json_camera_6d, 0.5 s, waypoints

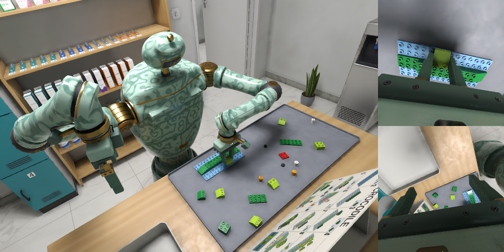R -186 111 528, 12 77 62, -36 -55 75, 110. L 168 142 908, 13 77 63, -83 43 -36, 30. Base. Camera 1542, -13 -77 -62
{"right": {"position": [-0.186, 0.111, 0.528], "rotation": [-0.925, 0.314, -0.215, -0.362, -0.552, 0.752], "gripper": 0.110}, "left": {"position": [0.168, 0.142, 0.908], "rotation": [0.549, 0.473, -0.689, -0.826, 0.432, -0.362], "gripper": 0.030}, "base": [0.000, 0.000, 0.000]}

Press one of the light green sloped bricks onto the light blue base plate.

{"right": {"position": [-0.186, 0.111, 0.528], "rotation": [-0.925, 0.314, -0.215, -0.362, -0.552, 0.752], "gripper": 0.110}, "left": {"position": [0.169, 0.143, 0.909], "rotation": [0.551, 0.470, -0.689, -0.825, 0.432, -0.364], "gripper": 0.000}, "base": [0.000, 0.000, 0.000]}
